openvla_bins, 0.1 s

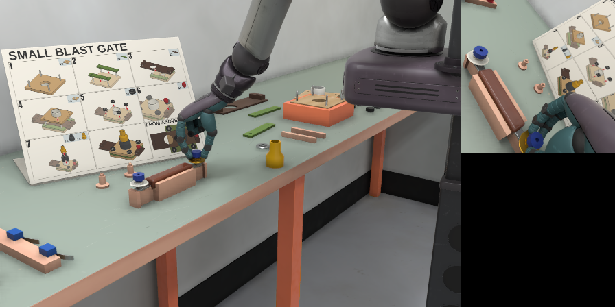R -73 -3 1207, 0 95 32, -98 -6 19, 15, tips 14 31 124, 24 60 125, 6 61 126, -10 43 56, -22 41 51. Base. Camera 448, 0 -95 -32

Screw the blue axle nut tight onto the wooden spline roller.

128 128 128 128 117 124 44 128 125 128 128 130 128 128 130 128 128 128 128 128 128 128 128 128 128
